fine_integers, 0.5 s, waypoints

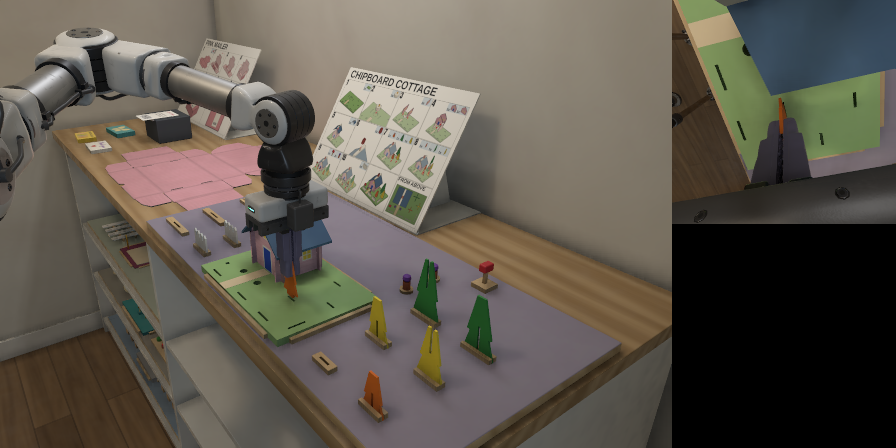R 618 -36 84, 0 0 -100, 100 2 0, 2. Base. Camera 270 -667 481, 51 75 -42, 82 -57 -1
61787,-3646,8404,-22005,-22390,75,204,0,0,0

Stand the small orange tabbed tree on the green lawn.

61703,-3676,7638,-22005,-22397,70,0,7,-14,2
